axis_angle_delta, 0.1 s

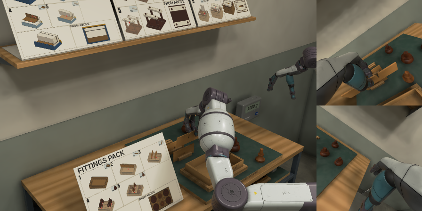R 725 -245 267, 0 0 -100, 100 0 0, 119, tips 21 -14 152, 30 130 154, 6 130 155. L 822 321 178, 2 1 -100, -100 0 -2, 0, tips 23 -48 154, 31 -66 153, 6 -66 152. Base. Camera -192 1451 1026, 68 -60 -43, -65 -76 3

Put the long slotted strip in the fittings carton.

right position: 0.0 0.0 0.0; rotation: -0.97 -0.18 -0.15 0.1
left position: -5.5 -0.6 -0.4; rotation: -0.29 0.95 -0.10 1.0; gripper: 0.0; thumb: 0.1 -2.7 -1.1; index: -0.1 1.6 -0.8; middle: 0.0 1.1 -0.6
base: 0.0 0.0 0.0
